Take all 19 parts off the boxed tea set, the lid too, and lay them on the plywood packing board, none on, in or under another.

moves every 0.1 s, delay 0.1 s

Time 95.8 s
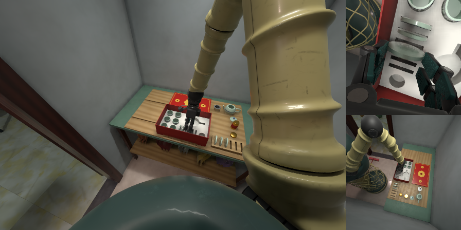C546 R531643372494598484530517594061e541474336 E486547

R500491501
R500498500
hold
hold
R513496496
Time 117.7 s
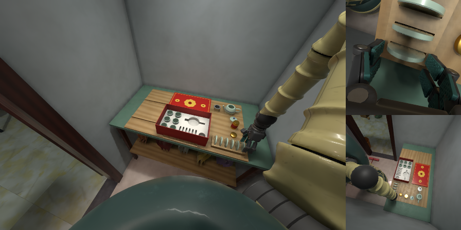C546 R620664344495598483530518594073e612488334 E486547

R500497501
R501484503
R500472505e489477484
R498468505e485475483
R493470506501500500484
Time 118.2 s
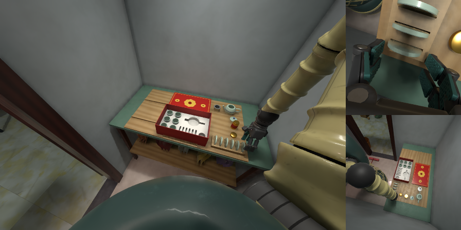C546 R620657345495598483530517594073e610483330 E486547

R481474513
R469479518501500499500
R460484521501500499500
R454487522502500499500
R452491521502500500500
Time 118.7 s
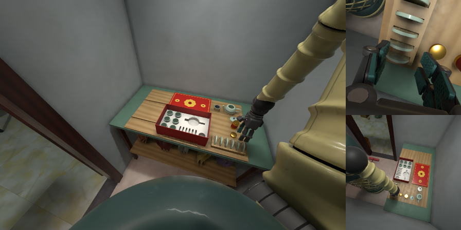C546 R606643354496599486530515594057e592472326 E486547

R451495520502500500500
R450497521502500500500
R450497522502500500500
R450498521503500500500e464500509
R449499521e464501509
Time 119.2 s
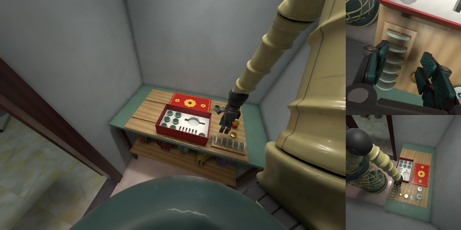C546 R581641365498599489530511595057e575470331 E486547

R450501521502500500500e466503508
R451502521503500500500e466505507
R451503520503500501500e466505507
R450503520503500501500e465506507
R450504521502500500500e465508507
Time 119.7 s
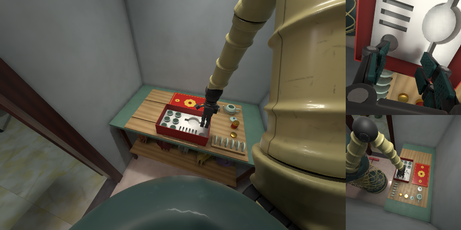C546 R553642376499600493530507595057e553472335 E486547

R451505521502500500500e465510507
R451506522503500500500
R450507521
R451509521502500500500
R454512520503500500500
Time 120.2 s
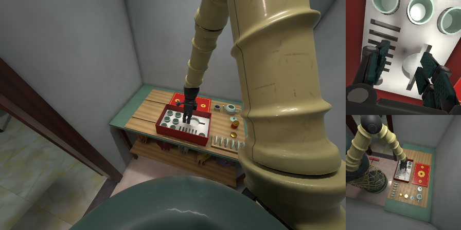C546 R523645389500600497530503595057e527480339 E486547

R464513515
R476515509
R489520504
R497523502
R500520500
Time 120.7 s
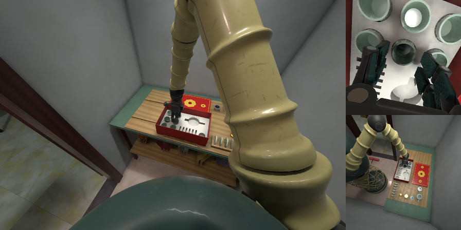C546 R509655394500600499530501595057e518489345 E486547

R500514500501500500500
R500507500
hold
hold
hold
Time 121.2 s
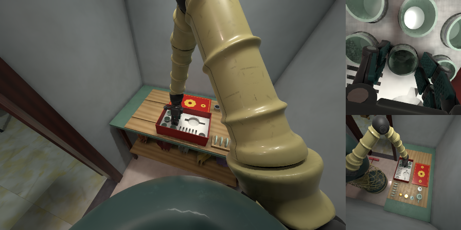C546 R509660394500600500530500595057e518492347 E486547

R500500499500500500485
hold
hold
hold
R500495500
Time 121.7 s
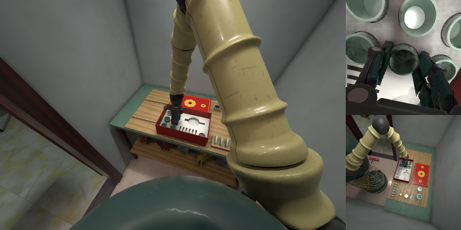C546 R509660394500600500530500595047e518492347 E486547

R500486500500500500493
R500476500500500500504e500483485
R500467500e501478479
R499469499500500500500e502479481
R500480499e501487487
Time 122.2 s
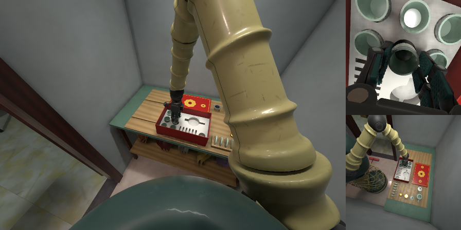C546 R509650394500600500530500595047e518485341 E486547

R500491500e501494494
hold
R500499501
R500499500
hold
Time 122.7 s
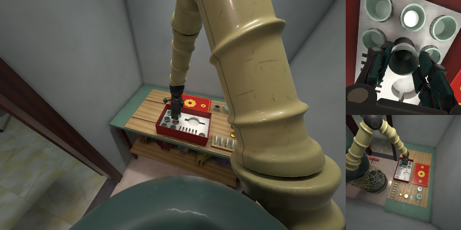C546 R509644394500600500530500595047e519481337 E486547

hold
R514495500
R530490500
R543486500
R550485500
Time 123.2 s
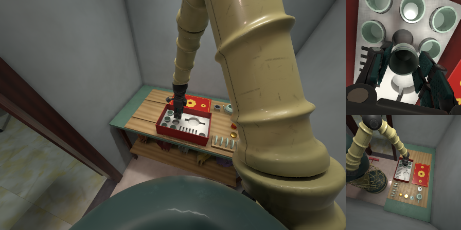C546 R516642395500600500530500595047e524479337 E486547

R552485500
R552486500e533489495
R553488500e532491495
R555490501e535493496
R555492501e536495497
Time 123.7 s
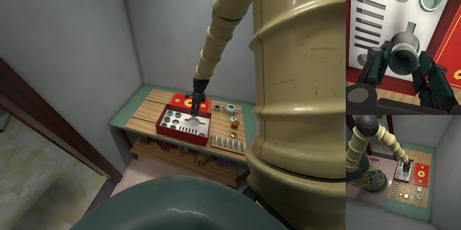C546 R547634395499600500530500595047e550472335 E486547

R554495500e535497497
R553497500e534500498
R552500500e534503500
R552506501e534506503
R552512501e534511506
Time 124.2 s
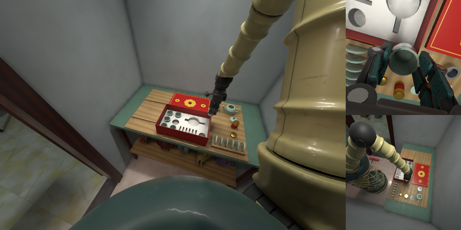C546 R574632395499600500530500595047e567472334 E486547

R549520501e534516511
R544528501e532522516
R535538500e527528521
R525544500e522532524
R514542500e514530523
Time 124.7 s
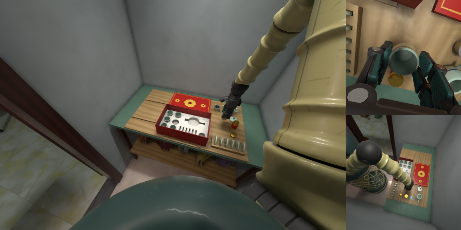C546 R601649395500600499530501595047e588486344 E486547

R505535500
R501525500
R499515499
R499507499
hold
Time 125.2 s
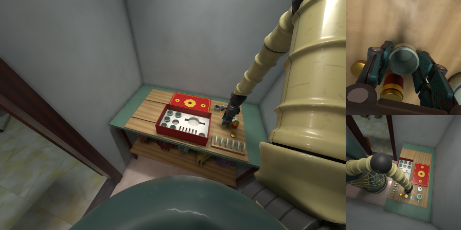C546 R604663395500600500530500595047e591495350 E486547

hold
R499500500
R499500500500500500514
R499500500500500500510
hold
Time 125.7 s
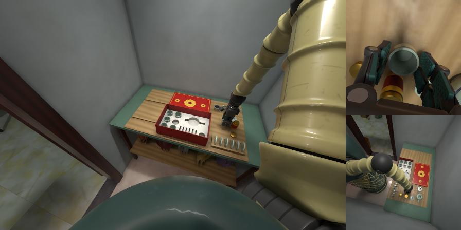C546 R604664395500600500530500595061e591495351 E486547

R500499499
R500497499
R500484499
R498470500
R490460500
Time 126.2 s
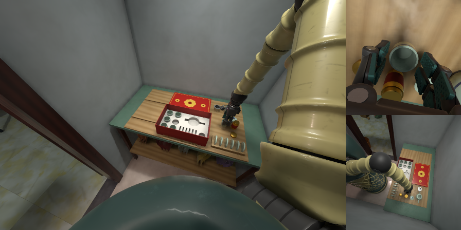C546 R604657395500600500530500595057e590490346 E486547

R480457501
R468462501
R458470501e464477487
R452478502e461483492
R450485501e463488495
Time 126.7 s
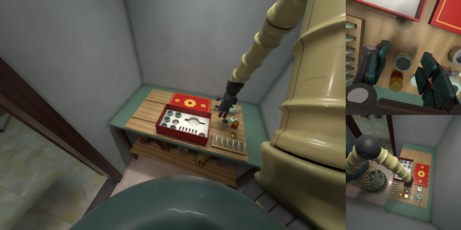C546 R588640396500600500530500595057e578478339 E486547

R448491502e464493498
R447495502e464496499
R447499502e464499501
R447501502e465501502
R447503502e465502502
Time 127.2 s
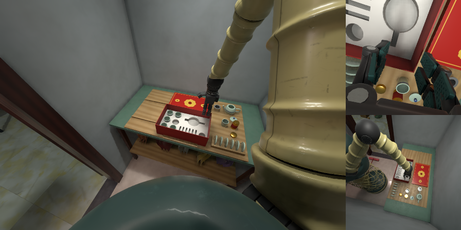C546 R559636397501600500530500595057e557474337 E486547

R446504502e464504501
R446506501e464506501
R446507501e465507502
R446508502e465509502
R447509503e465511501
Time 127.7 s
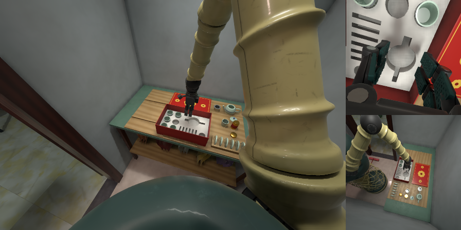C546 R529639398501600500530500595057e535477338 E486547

R448511502e465512501
R448511502
R450513502
R454514502
R466514501
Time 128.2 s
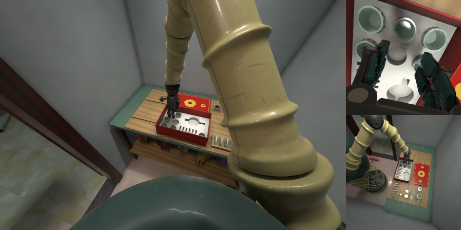C546 R498647399501600499530500595057e511486339 E486547

R480515501
R492520501
R498525500
R500522500
R500515500
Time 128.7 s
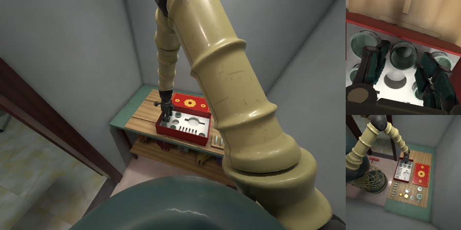C546 R493657399500600499530501595057e507493343 E486547

R501507499
hold
hold
hold
R500500500500500500485
hold
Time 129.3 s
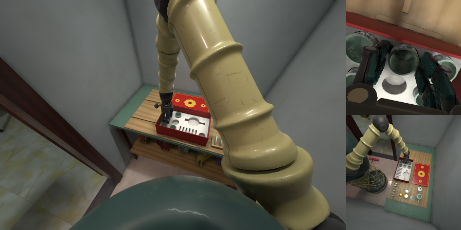C546 R493660399500600500530500595057e507496345 E486547

hold
hold
R499498500
R500491500501500500493
R500481500501500500504e499487489
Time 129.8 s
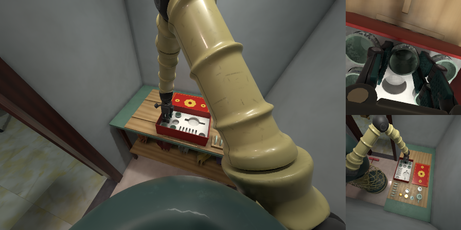C546 R493659399500600500530500595047e507495344 E486547

R500471499e501481483
R500466499e503478481
R500473499499500500500
R500485500
R500495501
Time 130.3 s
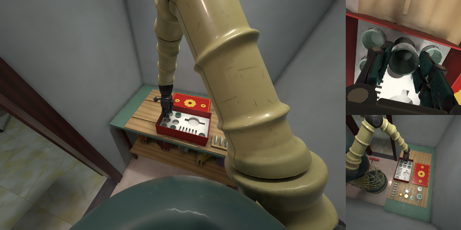C546 R493645399500600500530500595047e508486337 E486547

hold
hold
R500499499
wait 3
R500499499
hold
hold
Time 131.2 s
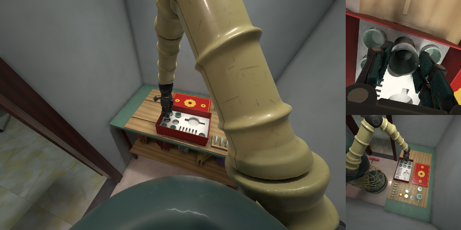C546 R493644399500600500530500595047e509485336 E486547

hold
R513496500
R527492500
R539487500
R546485501
R548485501e532486498
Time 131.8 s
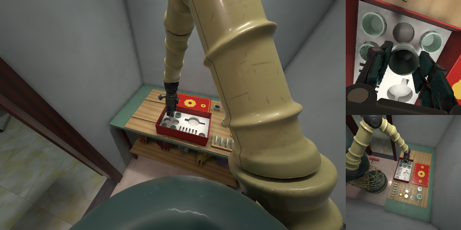C546 R506640399500600500530500595047e521480336 E486547

R549487500e530488497
R550487500e533488497
R551488500e533490498
R551489501
R550491501
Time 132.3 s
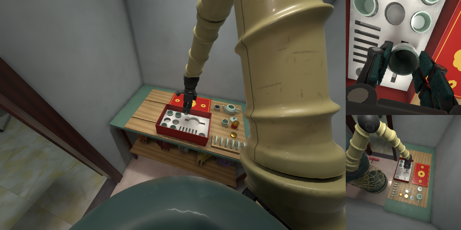C546 R531634399499600500530500595047e536474335 E486547

R550491501
R550492500
R551494500
R551496501e529499498
R551500501
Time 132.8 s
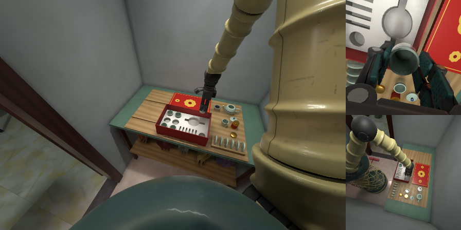C546 R562629400499600500530500595047e560471334 E486547

R549505500
R544512500
R536519501
R522528501
R510535500
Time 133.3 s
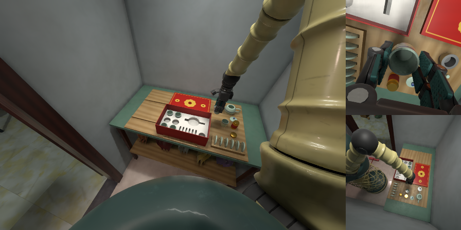C546 R585634400499600500530501595047e574475337 E486547

R503542500
R500546500
R499541500
R498532499
R498521499
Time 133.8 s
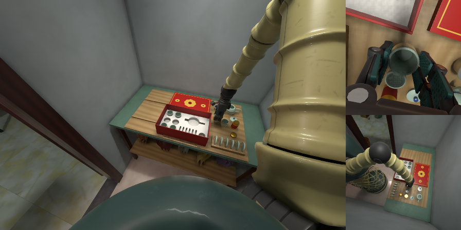C546 R588657400500600499530501595047e578490350 E486547

R499513499
R499506500
R499502500
hold
hold
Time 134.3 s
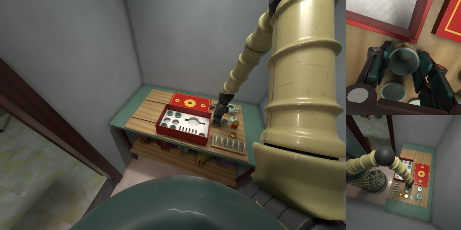C546 R587664401500600500530500595047e579495354 E486547

R499500499500500500515
R500500499500500500510
hold
hold
R500492500e496494496
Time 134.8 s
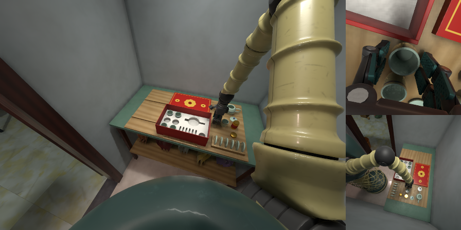C546 R587664400500600500530500595057e579496354 E486547

R500478500e494484489
R498465499
R495457499499500500500
R489456498498500500505
R478460496498500501500
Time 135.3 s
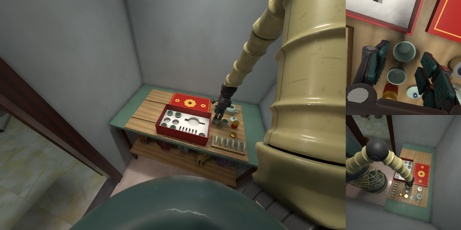C546 R585646400500600499530501595058e575482344 E486547

R467466494497500501500
R459472492496500501497
R454478492496500501500e468485488
R451484491497500501500
R449488491497500501500
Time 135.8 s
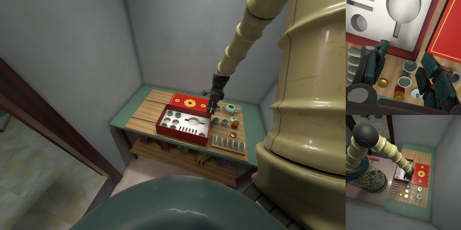C546 R563632396498600494530507595059e560472335 E486547

R449491491496500501500
R449494491496500502500
R448496490497500502500e472499495
R448499489497500502500
R446503488497500501500
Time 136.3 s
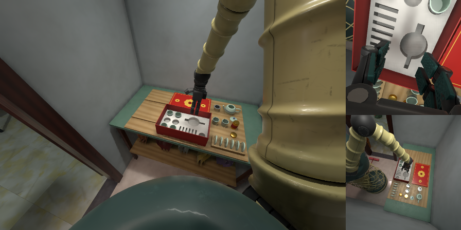C546 R537628391497599488530512595059e546470332 E486547

R449508488497500501500
R451513489497500502500
R455519488497500502500e477513510
R461525487497500502500e478517514
R471532488497500502500e485521519
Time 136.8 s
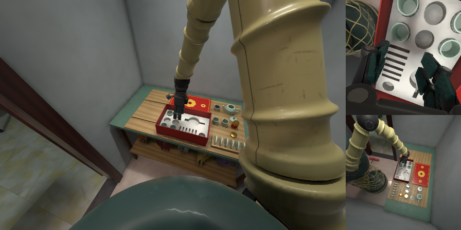C546 R509637383495598482530519594059e528476335 E486547

R485538490
R494539492
R498535492
R499528493
R499520495
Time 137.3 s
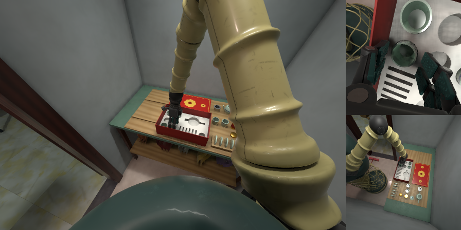C546 R504655379494598480530521593059e524487345 E486547

R499511497
R499504499
hold
R500500499500500500500
hold
R500500499500500500483
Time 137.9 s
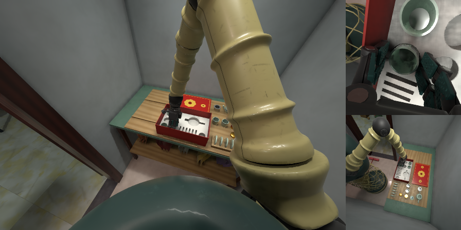C546 R504659378494598480530521593059e524491348 E486547

hold
hold
hold
R500495501
R500486501
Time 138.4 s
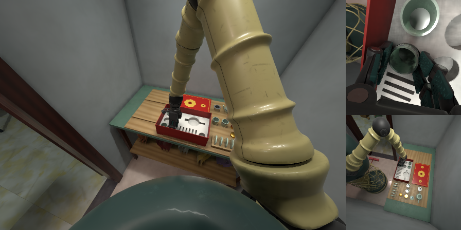C546 R504659378494598480530521593049e524490348 E486547

R499476500500500500490
R499467499e500477479
R500469500
R500479500
R500490501
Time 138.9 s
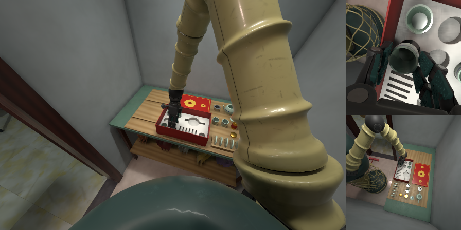C546 R504646378494598481530520593049e525481340 E486547

hold
hold
hold
R514495499
R530490499
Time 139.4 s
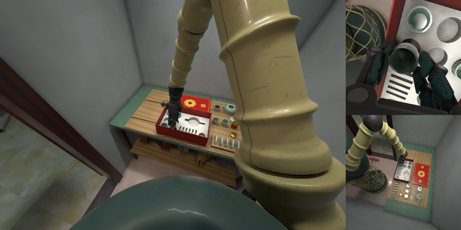C546 R505643378494598480530521593049e527479338 E486547

R543486499
R549485499
R551486499e530488492
R552488498
R552489498
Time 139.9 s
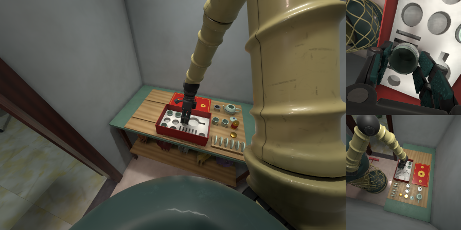C546 R530636378493598480530521593049e546472335 E486547

R554490498
R554492499
R553495499e528497496
R554498499e527500497
R554501500e530502499
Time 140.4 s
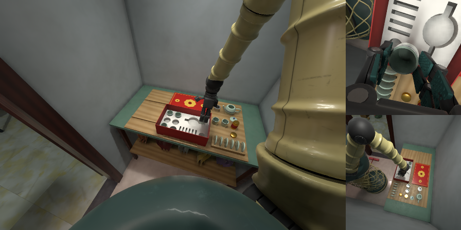C546 R559632377493598480530521593049e566470332 E486547

R554506500e531506502
R554511500e530510505
R550520499
R544528499
R535538500
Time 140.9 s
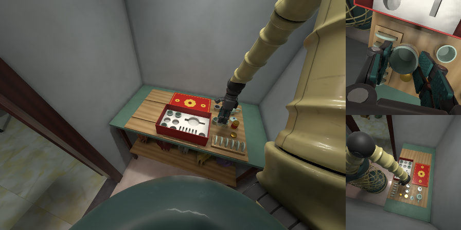C546 R588639377493598480530521593049e584477336 E486547

R526544500
R515542500
R507535499
R501525499
R499515500
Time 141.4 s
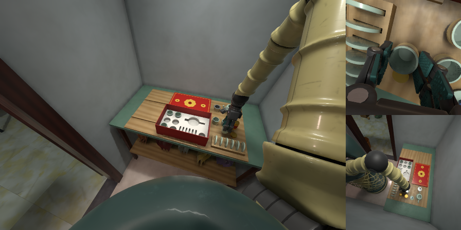C546 R598659376493598479530522593049e592490346 E486547

R499507500
hold
hold
R499501500500500500515
R499501500500500500510
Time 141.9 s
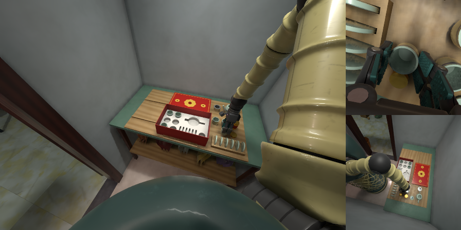C546 R598663377494598480530521593049e593493349 E486547

hold
hold
R500491501e496494497
R501478504
R494467506
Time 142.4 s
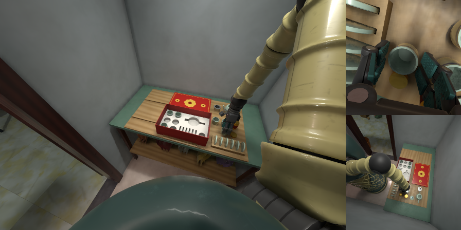C546 R598661377494598480530521593059e591490346 E486547

R483463508
R471465508
R460470508
R452476507
R448482506e463488496
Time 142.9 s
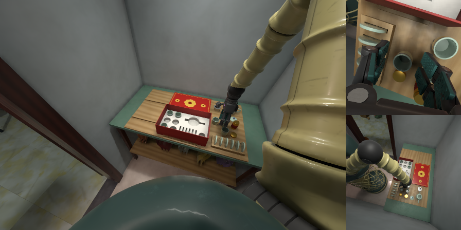C546 R587644381494598481530520593059e582480340 E486547

R447487505e463491498
R447491505e466494498
R447493504e468497499
R446495504e468498500
R446497504e468500501
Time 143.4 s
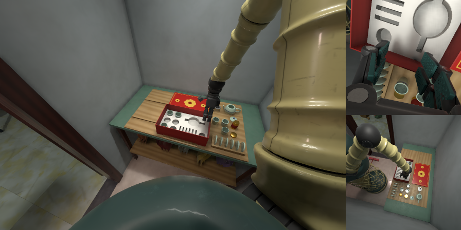C546 R554637384494598480530521593059e557475338 E486547

R446499503e468502501
R445501502
R445502502
R445503502
R445504502
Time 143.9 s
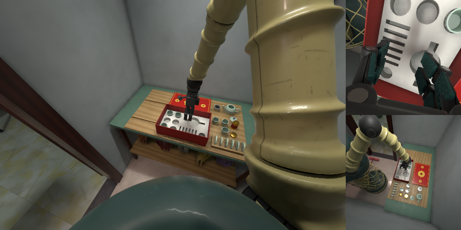C546 R524637386494598480530521593059e537477338 E486547

R446506502e466509501
R447507502e465511501
R450508501e469512501
R456510501e474512502
R469515499
